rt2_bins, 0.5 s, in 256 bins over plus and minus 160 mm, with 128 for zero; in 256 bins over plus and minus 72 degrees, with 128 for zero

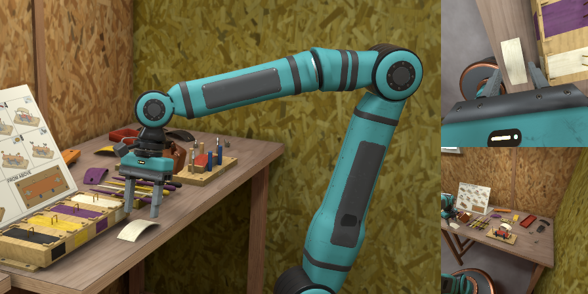R 436 169 51, 7 22 -97, 95 -30 0, 56. Camera 78 1524 590, 13 -95 -27, -99 -14 3

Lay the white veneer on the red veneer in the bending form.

0 129 131 115 128 128 128 124
